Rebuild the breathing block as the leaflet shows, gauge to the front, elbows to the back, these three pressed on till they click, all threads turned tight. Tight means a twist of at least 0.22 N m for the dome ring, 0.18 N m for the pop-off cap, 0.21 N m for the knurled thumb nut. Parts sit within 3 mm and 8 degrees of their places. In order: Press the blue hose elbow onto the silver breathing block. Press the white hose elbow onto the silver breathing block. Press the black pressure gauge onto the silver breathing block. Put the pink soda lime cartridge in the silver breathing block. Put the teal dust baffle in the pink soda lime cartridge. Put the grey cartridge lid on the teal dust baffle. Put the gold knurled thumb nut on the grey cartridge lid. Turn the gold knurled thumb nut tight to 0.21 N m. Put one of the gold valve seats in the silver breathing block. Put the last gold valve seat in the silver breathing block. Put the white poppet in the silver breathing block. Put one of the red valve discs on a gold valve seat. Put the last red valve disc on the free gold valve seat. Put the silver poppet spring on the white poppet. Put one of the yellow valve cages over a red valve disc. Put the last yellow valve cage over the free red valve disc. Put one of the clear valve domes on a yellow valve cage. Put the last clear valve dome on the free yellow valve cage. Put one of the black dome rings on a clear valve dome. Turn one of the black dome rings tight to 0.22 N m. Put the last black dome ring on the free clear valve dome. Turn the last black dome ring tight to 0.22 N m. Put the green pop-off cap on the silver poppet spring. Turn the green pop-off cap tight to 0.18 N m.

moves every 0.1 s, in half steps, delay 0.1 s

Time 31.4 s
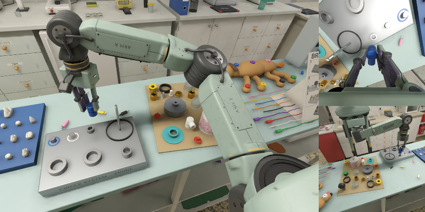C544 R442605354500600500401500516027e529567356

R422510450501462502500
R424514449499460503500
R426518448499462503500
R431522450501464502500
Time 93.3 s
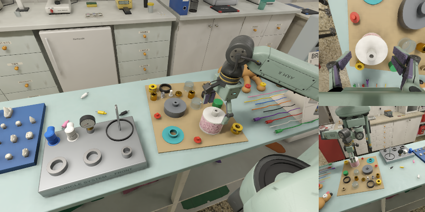C544 R556619365500600500468500595104e631576317

R500540500
R500530500
R500516500
hold
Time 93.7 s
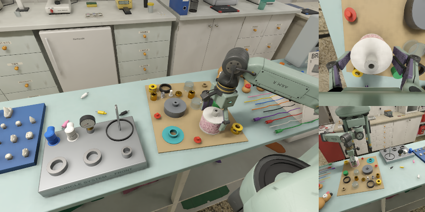C544 R556628365500600500468500595104e632580317

hold
R500500500500500500479
hold
hold
hold
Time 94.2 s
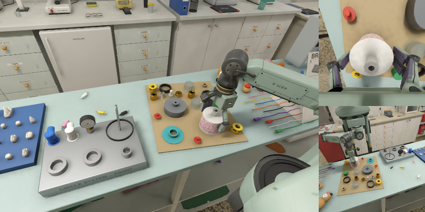C544 R556629365500600500468500595101e632581317

hold
hold
hold
R500500500500500500492
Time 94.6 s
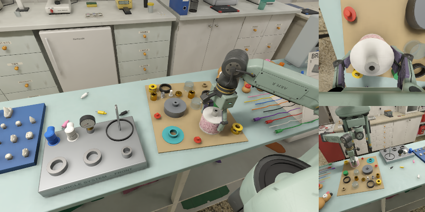C544 R556629365500600500468501595089e632581317

hold
hold
hold
R500500500500500500504
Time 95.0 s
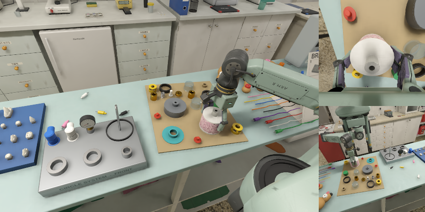C544 R556629365500600499468501595089e632581317

hold
hold
R498488501
R496474500
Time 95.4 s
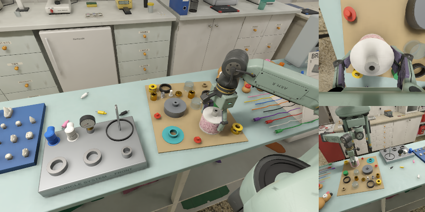C544 R556628365500600499468501595089e632581317

R475454496
R452440493
R428434488
R415434485
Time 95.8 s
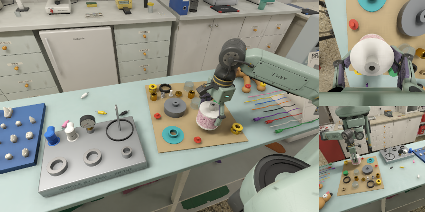C544 R549619364500600500468500595089e629576321

R406438485
R403442485
R403444485
R403446485
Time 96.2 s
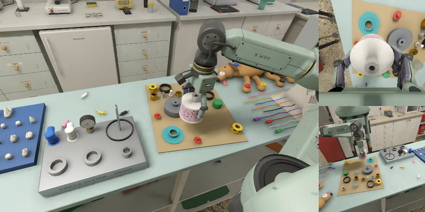C544 R530606361501600500468501595089e615564332

R400448484e417476555
R403452485e415484552
R400452484e408476544
R400452484e403486545
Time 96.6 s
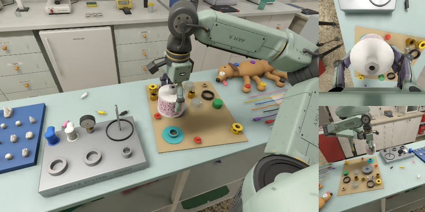C544 R509596357500600499469501595089e598557342

R398454483e399488540
R398458483e396482528
R397462481e392492526
R398466483e391496519
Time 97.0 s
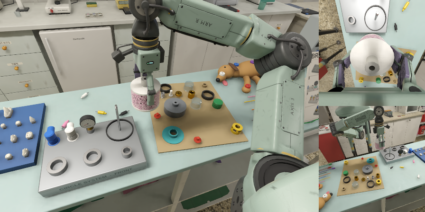C544 R487587354501600499469501595089e576553350

R406478485
R419488487
R448502491
R475512496
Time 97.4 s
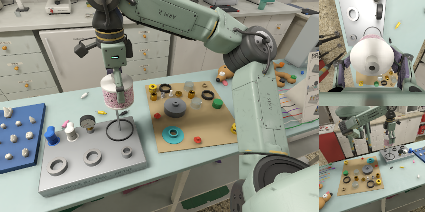C544 R468583350501600500468501595089e555551352

hold
hold
hold
hold
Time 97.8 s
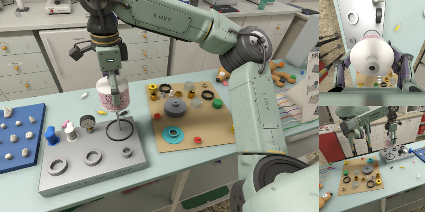C544 R467585350500600500468500595089e553552353

hold
R500500500
R500502500
R502506499
R502506499
R502506499
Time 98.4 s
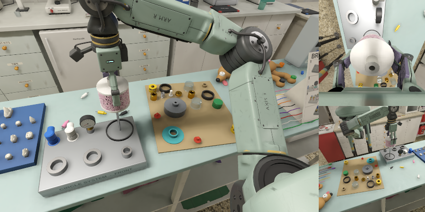C544 R467586350500600500468500595089e553552353

R500504500
R500506500
R502508499
R502508499
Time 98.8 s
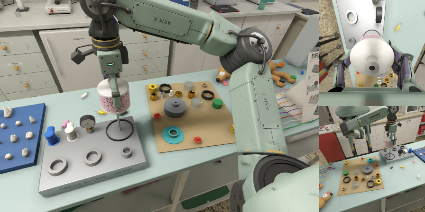C544 R467587350500600500469500595089e553553353

R500508500
R500506500
hold
hold
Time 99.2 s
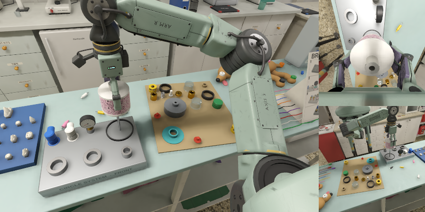C544 R467590350500600500469500595089e554554354

hold
R500508500
R500520500
R500542500
R502556499
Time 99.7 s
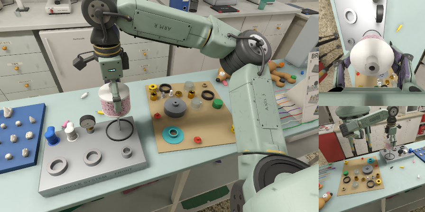C544 R467592350500600500468500595089e554555354

R502568499
R500568500
R501568502
R500562500
